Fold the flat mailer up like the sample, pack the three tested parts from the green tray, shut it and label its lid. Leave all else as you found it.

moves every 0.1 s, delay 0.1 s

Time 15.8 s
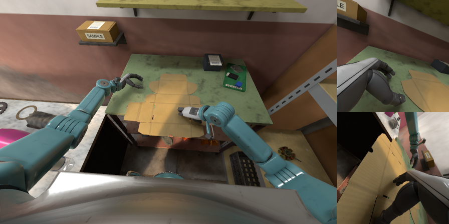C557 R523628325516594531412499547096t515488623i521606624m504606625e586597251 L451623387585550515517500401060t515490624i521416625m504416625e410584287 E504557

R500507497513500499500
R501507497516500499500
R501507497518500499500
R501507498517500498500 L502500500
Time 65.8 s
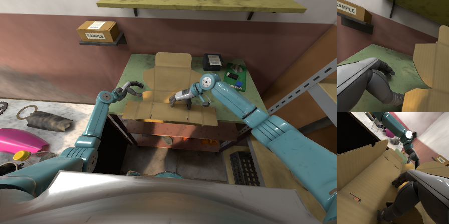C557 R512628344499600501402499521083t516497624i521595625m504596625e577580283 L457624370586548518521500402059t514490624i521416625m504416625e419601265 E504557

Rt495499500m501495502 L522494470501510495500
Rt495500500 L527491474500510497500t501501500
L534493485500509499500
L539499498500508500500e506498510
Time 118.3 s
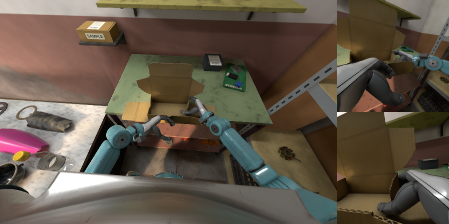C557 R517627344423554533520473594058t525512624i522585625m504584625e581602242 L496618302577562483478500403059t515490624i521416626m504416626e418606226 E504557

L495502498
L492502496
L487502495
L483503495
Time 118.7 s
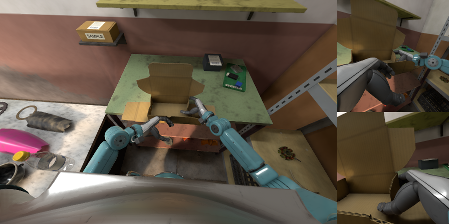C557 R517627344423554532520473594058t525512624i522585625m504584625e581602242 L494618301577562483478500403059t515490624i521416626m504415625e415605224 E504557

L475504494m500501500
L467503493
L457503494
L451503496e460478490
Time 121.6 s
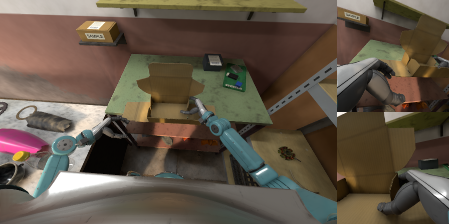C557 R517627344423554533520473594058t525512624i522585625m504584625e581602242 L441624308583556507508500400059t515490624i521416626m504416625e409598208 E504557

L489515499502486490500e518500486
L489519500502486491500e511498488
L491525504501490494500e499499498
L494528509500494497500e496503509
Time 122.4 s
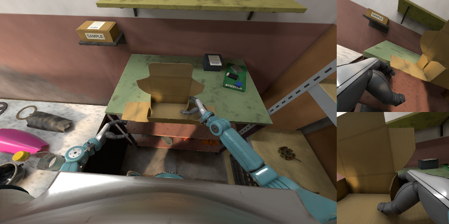C557 R517627344423554533520473594058t525512624i522585625m504584625e581602242 L436636315586542527530500405059t515490624i521416626m504416625e412600210 E504557

L503473508506508505500
L502475508508512507500
L501478508509514508500
L502480509510514508500
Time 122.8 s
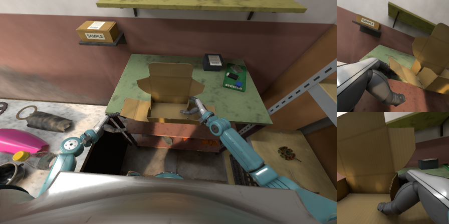C557 R517627344423554533520473594058t525512624i522585625m504584625e581602242 L437625319586547520516511402059t515490624i521417626m504416625e404599215 E504557

L503482510510514508500i500499500
L503484510510515508500
L504485510510515508500
L505486511510514508500i501498499
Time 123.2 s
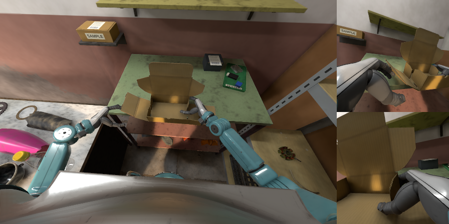C557 R517628344423554533521472594057t525512624i522585625m504584625e581602241 L438618321583554511496524403059t515490624i521417626m504416625e399599222 E504557

L506487512510514508500
L507487512510515508500i501498500
L508488511509515508500i500498500
L509489510509514508500
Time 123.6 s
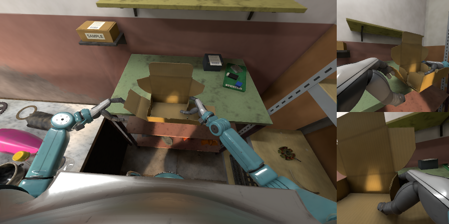C557 R517628344423554533521472594057t525512624i522585625m504584625e581602241 L440613326578563502472537411059t515490624i521416625m504416625e395597234 E504557

L511491509510514508500
L511491509510514508500
L512492509510514508500
L512493509510514508500i500499501
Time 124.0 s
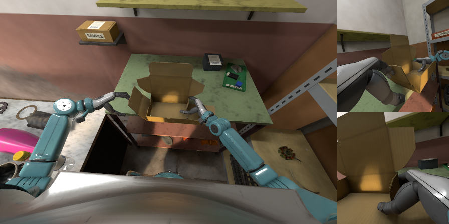C557 R517628344423554533521472594057t525512624i522585625m504584625e581602241 L445608330568573496447544427059t515490624i521416625m504416625e392595248 E504557

L513494509510514508500
L514495508510514508500
L517496506509515508500i501495500
L518497506509515508500i502493500
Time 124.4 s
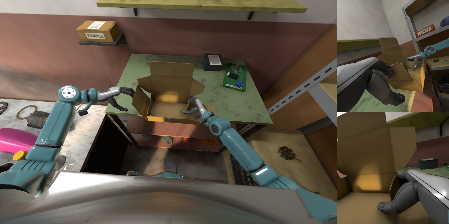C557 R517627344423554533521472594057t526512624i521585625m504584625e581602241 L448606333559580495431547445057t515490624i520421626m504416625e393593256 E504557

L519498506510515509500i502492500
L520499505510515509500i502492500m501499500
L522501504510515509500
L523502503509515509500
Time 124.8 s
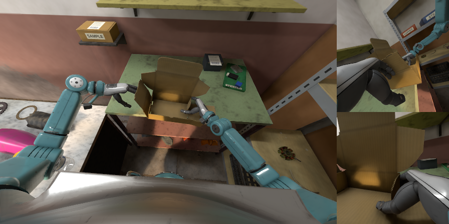C557 R518627344422553533521473594057t530512624i520585625m504584625e582602242 L454605336548587496417544467059t515490624i522415626m503418625e395591266 E504557

L525504503509515509500i499501500m502496500
L528506502509515509500i499503500
L531514501506511507500i499503500m501494500
L531520499503506505500m501493500
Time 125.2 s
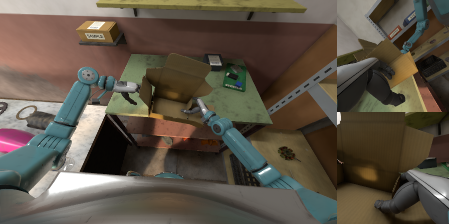C557 R519627344421553532522475594058t535512623i519585625m504584625e583601242 L462606337538592500408538491057t515490624i521417626m504420625e400589274 E504557

L527521497i500495500m501487501
L521516497i500490500m500480502
L517510498i500487500m500475502
L516507499499502503500i500486500m499472502
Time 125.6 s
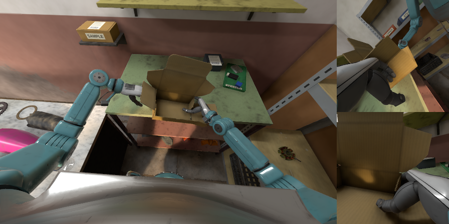C557 R521627345421552533523475594055t532517623i518589624m504584625e585601242 L467611337537593502407537496047t515490624i521425625m505431623e403590275 E504557

Li500485500m499469502
Li500484500m499467501
Li500483500m498465501
Li500482499m498463500
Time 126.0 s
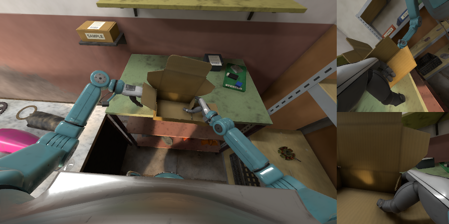C557 R521626345421552534523475594055t531517623i518590624m504584625e584601242 L467612337536593502407536496050t515490624i521422625m505429623e403590275 E504557

L515502499i500481499m498461499
Li501481499m498460498
Li501481499m497459497
Li501481499m497458497
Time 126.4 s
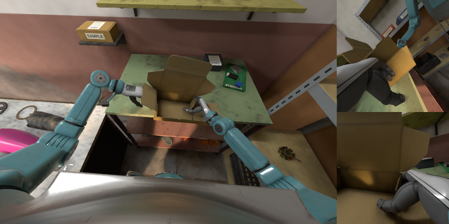C557 R522626345421551534524475594055t531517623i517591624m504584625e585601242 L467612337535594501406535497053t515490624i521419625m505425624e403590275 E504557

hold
Lm497461496
Li500484498m497461496
hold
L515502500
L512502500m496462495
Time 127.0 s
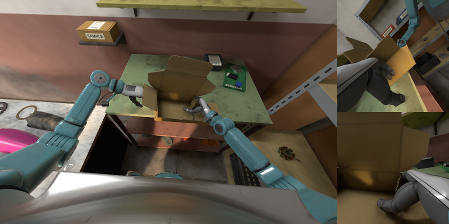C557 R522626345421551534524475594055t531517623i517591624m504584625e585601242 L467612337535594501406535497058t515490624i521415625m504420626e403590275 E504557

L509502500
L506502500
L504502501i501489499
L502501501i501491499
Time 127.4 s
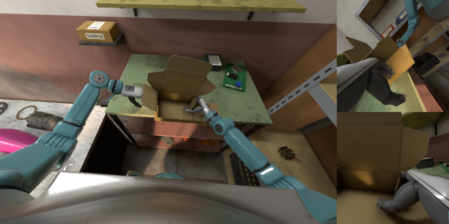C557 R521626345421551534524475594055t531517623i517591624m504584625e584601242 L465613337535594501406535497063t515490624i521411625m504414626e402590274 E504557

L502501501i500494499m497471495
L501501501i500498500m498475495
L498502501500500500500i500501500m498478496
L495502501499500499500i500504501m499481497
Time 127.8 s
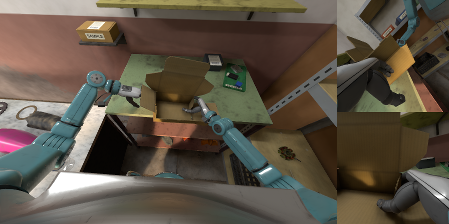C557 R520627345421552533523475594056t531517623i518590624m504584625e583601242 L462613337535594501406535497070t515490624i521405624m503407626e401590274 E504557

L493502501499500498500i500508501m499485497
L491502501500500497500i500509501m499489498
L489501501500500497500m499493499
L488501501499500497500m500498499
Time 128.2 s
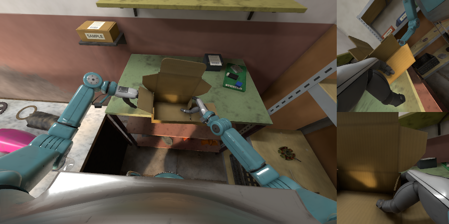C557 R518627345421552533522474594056t532515624i520587624m504584625e582602242 L458615337538593501407538498069t515490624i521412625m503400625e399589272 E504557

L488501501499499496500m500503500
L491501501m500507500
L495500501m500508500
Lm501508500
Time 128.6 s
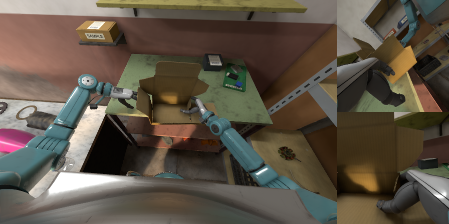C557 R517627345422554533521473594055t530515624i521586625m504584625e581602242 L453615337542591500409542497065t515490624i521416626m503405626e398589271 E504557

Lm501506499
Lm501505499
hold
Lm500501500
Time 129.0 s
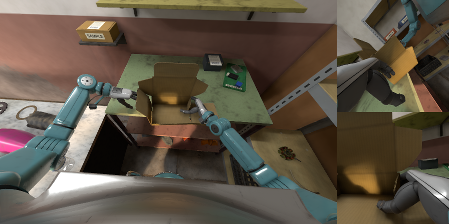C557 R517627344423554533521473594055t529515624i521586625m504584625e581602242 L453615337542591500409542497060t515490624i521416626m504416625e398589271 E504557

L500500499500499499500
L498501498499498499500
L493502496497493497500
L488503494495488495500m500498500
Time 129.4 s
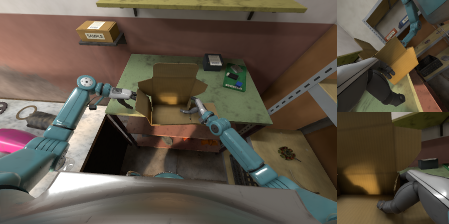C557 R517627344423554533521473594055t528515624i521585625m504584625e581602242 L452615337543590501410543494059t515490624i521416626m504418625e397590269 E504557

L486505491493485494500m500497500
L486506491492484494500
Rt489493500 L489506491491485493500
L491506492491486492500
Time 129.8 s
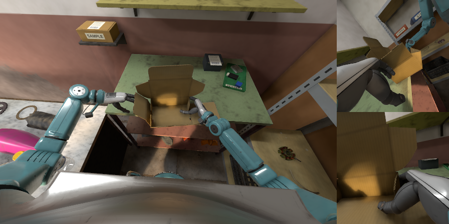C557 R517628344423554533520472594055t526514624i522584625m504584625e580602242 L447617333550587502417548473060t515490624i521416626m504416625e394592260 E504557

L492507492491486492500m500499501
L493507492490486491500m500501500
L493506491490486491500
L493506491490486492500
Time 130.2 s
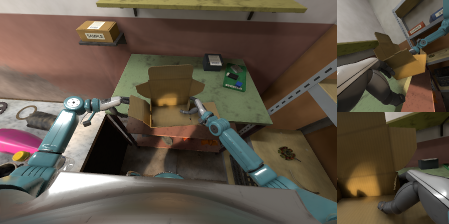C557 R517628344423554533521472594055t526514624i522584625m504584625e580602241 L444619330560580501431552450060t515490624i521416626m504415626e393595249 E504557

L495506491490486492500
L497505491490486491500
L497504491491485491500
L497504491491485492500
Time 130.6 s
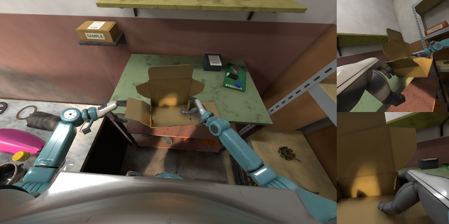C557 R517628344423554533521472594055t526514624i522584625m504584625e580602241 L442621326569572504451551429059t515490624i521416626m504416625e395597239 E504557

L498504491490486492500
L498504491490486491500
L499503489491486491500
L501503487491486491500
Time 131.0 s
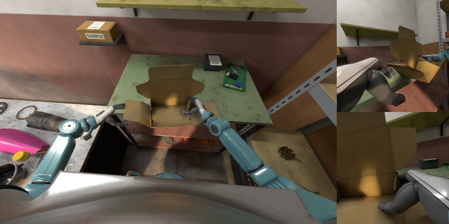C557 R517628344423554533521472594055t526514624i522584625m504584625e580602241 L441622322576564510474544414059t515490624i521416626m504416625e397598227 E504557

L503502484490486491500
L504502482490486492500
L505502481490486492500
L506502481490486491500
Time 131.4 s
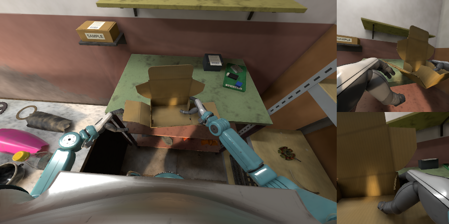C557 R517628344423554533521472594055t526514624i522584625m504584625e580602241 L442623316581556518498533406059t515490624i521416626m504416625e402598214 E504557

L507501479490487492500
L509500476489489494500
L514498472486492497500e510486469
L517496469485495499500
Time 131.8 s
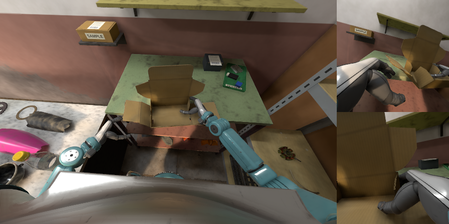C557 R517628344423554533521472594055t526514624i522584625m504584625e580602241 L446623305582551525521515403059t515490624i521416626m504416625e408592197 E504557

L513496476488497501500
L507499486492498501500
L503500495
hold
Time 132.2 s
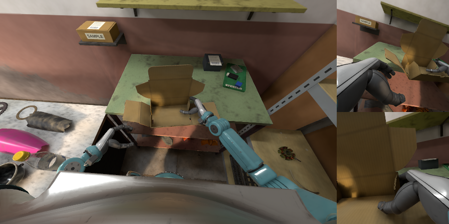C557 R517628344423554533521472594055t526514624i522584625m504584625e580602242 L450622296581555521526500403059t515490624i521416626m504416625e413589191 E504557

hold
L502501499500502500500
L505501497500504501500
L511502491500509502500
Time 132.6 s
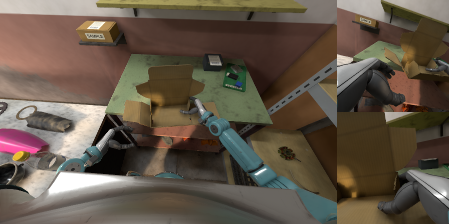C557 R517628344423554533521472594055t526514624i522584625m504584625e580602241 L451622296581555520524500403059t515490624i521416626m504416625e412589191 E504557

L517503486500514503500
L521504483499516504500
L523504483499517504500
L525504485500516503500
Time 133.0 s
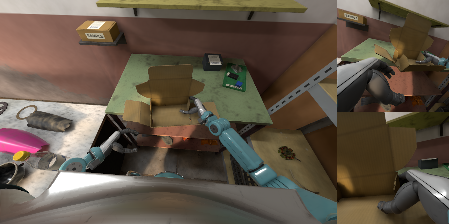C557 R517628344423554533521472594055t526514624i522584625m504584625e580602241 L459623289581559503504500400059t515490624i521416626m504416625e405588193 E504557

L528504488500514503500
L535502494500509502500
L540500501
L541497509
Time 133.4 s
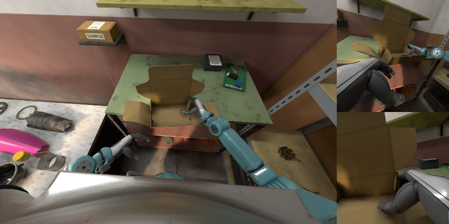C557 R517628344423554533521472594055t526514624i522584625m504584625e580602241 L472625284578562490487500401059t515490624i521416626m504416625e409593197 E504557

L538494514e525519518
L529491517e512516524
L519490518e504514525
L511490518e504511523
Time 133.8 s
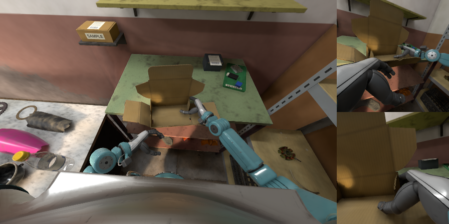C557 R517628344423554533521472594055t526514624i522584625m504584625e580602241 L485622289578562490487500401059t515490624i521416626m504416625e416599203 E504557

L505491517500501500500e503509520
L500493514500502500500
L496496510500503500500
L494498508500504500500
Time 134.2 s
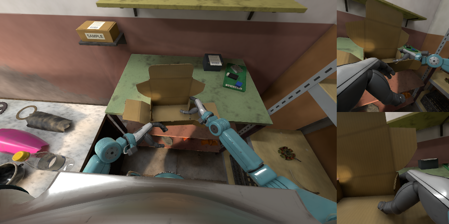C557 R517628344423554533521473594055t526514624i521584625m504584625e580602241 L488619295578562489486500401059t515490624i521416626m504417625e417602212 E504557

L494499507500505500500
L494500506500505500500m500498501
L494500506500504500500
L494500506500504500500
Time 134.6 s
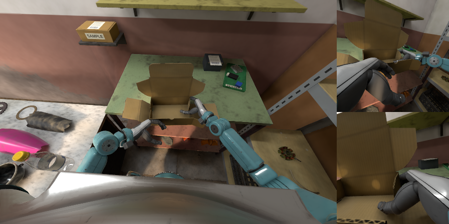C557 R517628344423554533521473594055t526514624i521584625m504584625e581602242 L485618298577562483479500402059t515490624i521416626m504416626e411603219 E504557

L494500506500504500500
L496500504m500499499
L498500502500501500500
Lm500498499
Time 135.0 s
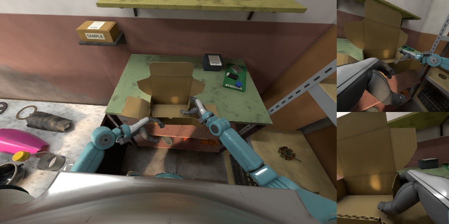C557 R517628344423554533521473594056t526514624i521584625m504584625e581602241 L484618300576562480475500403059t515490624i521416626m504416626e409603222 E504557

hold
hold
L500500500
L500500499
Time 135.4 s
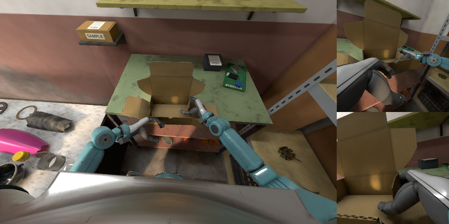C557 R517628344422554533521473594056t526514624i521584625m504584625e581602241 L483618300576562480474500403059t515490624i521416626m504416625e409603223 E504557

L498501495500498500500
L494503492500497500500
L484504489m500501500
L472505488
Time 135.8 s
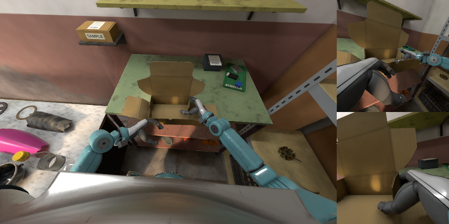C557 R517628344423554533521473594056t526514624i521584625m504584625e581602241 L480619297577562482477500403060t515490624i521416626m504415625e406601217 E504557

L459504491
L452502495500499500500
L454502501500495499500e477480485
L460502506500490498500
